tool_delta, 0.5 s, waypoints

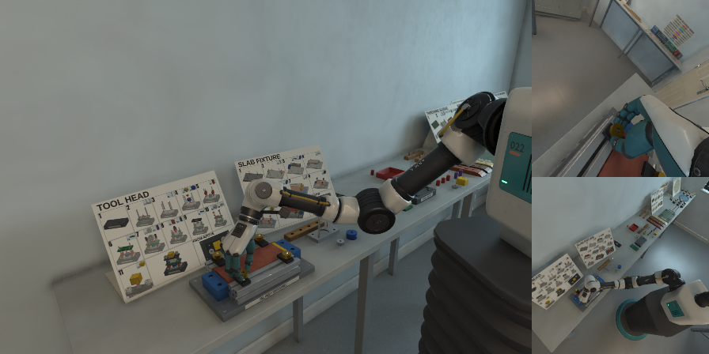R -87 565 784, 0 100 0, -61 0 -79, 19, tips 15 29 124, 23 64 126, 6 62 125, -10 43 56, -22 42 51. Base. Camera 664, -1 35 94, 100 4 0

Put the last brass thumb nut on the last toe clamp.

R501500502500500500510t500493500i500507500m500508500r500500501l500500500 B500500500
